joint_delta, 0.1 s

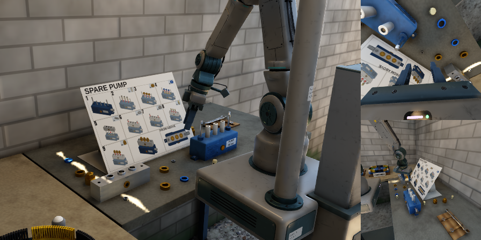R joints 11 10 13 140 27 23 -76, 407 56 146, 16 22 -96, -81 59 0, 45. Torso joints 577. Base. Camera -537 845 587, 74 -59 -33, -61 -79 4

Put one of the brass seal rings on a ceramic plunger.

R323522406494366469854500 B500500500
